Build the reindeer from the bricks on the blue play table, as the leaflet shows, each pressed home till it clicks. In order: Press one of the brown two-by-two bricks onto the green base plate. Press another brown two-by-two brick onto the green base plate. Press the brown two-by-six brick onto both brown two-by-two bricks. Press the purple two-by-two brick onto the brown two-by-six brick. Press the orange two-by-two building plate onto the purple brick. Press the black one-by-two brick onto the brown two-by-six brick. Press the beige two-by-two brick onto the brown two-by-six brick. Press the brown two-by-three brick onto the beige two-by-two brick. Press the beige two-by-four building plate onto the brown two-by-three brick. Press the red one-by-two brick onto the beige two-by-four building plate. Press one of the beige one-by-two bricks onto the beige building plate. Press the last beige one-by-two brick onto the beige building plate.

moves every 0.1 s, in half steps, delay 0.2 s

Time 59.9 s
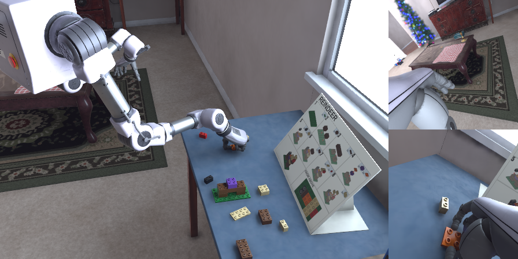C536 R540729534498599512599500515016t516524608i523566609m505544572r489540564l473538557e451667478 L418698641508599510576500435096t515512623i526395624m505394625r484394622l460398603e370664567

Rm500500497r500500497l500500498
R500496500m500500497l500501498
R500494500
R500490500m500500497r500501498
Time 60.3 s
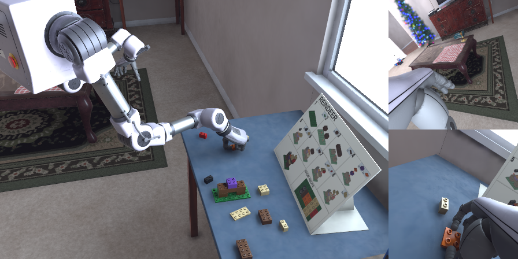C536 R540729534498599512599500515015t515525608i523566610m505544568r489540560l473538554e451667477 L418698641508599510576500435096t515512623i526395624m505394625r484394622l460398603e370664567

R500486500m500501498l500501499
R500474500
R501456498r500501499l500501499
R501436498
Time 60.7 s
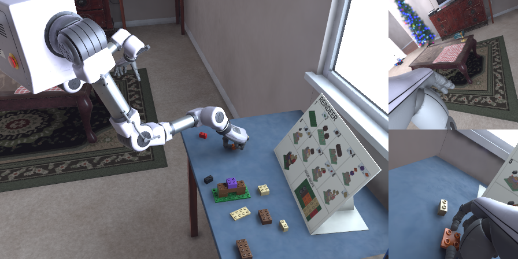C536 R540725534498599513599500515015t515525608i523566610m505544565r488541558l473539553e451668477 L418698641508599510576500435096t515512623i526395624m505394625r484394622l460398603e370664567

R500422500
R500426500
R500442500
R500464500
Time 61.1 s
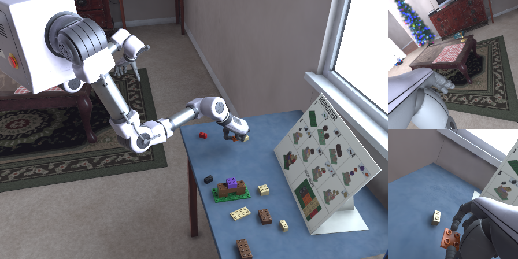C536 R540712533499599513599500515015t515525608i523566610m505545565r488542557l472540552e451668475 L418698641508599510576500435096t515512623i526395624m505394625r484394622l460398603e370664568

hold
hold
hold
hold
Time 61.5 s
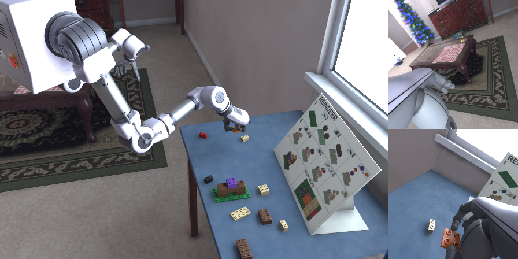C536 R540706533498599513599500515015t515525608i523566610m505545565r488542557l472540552e452667474 L418698641508599510576500435096t515512623i526395624m505394625r484394622l460398603e370664568

B499500499
B492496493
B478489482
B464482470
B455478462
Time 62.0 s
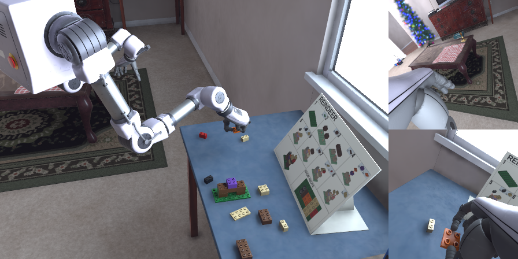C536 R540705530498599513599500513015t515525608i523566610m505545565r488542557l472540552e450667469 L419697639508599510575500434096t515512623i526395624m505394625r484394622l460398603e370664564

B453478461
B458480465
B470485475
B486493488
